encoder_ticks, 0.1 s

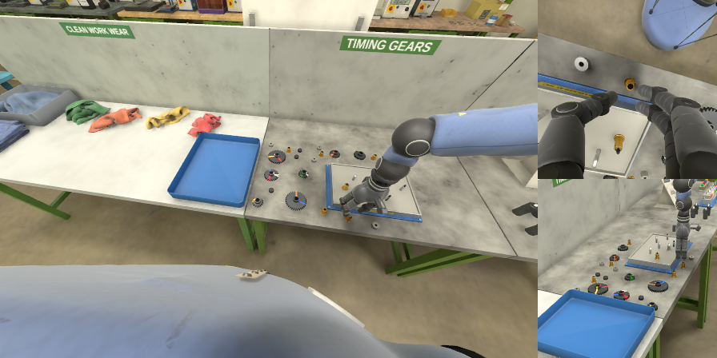R joints 106 38 -124 133 -64 -6 65, 536 -181 65, 0 0 -100, -40 91 0, 30, tips 0 -27 176, 15 25 178, -15 26 178. Torso joints 710. Base. Camera 124 20 707, 55 21 -81, 35 -93 -1
3258,2486,636,3558,1322,1977,2790,30,0,-27,176,15,25,178,-15,26,178,710,0,0,2048

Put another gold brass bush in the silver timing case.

3238,2484,634,3559,1319,1957,2778,30,0,-27,176,15,25,178,-15,26,178,709,0,0,2048
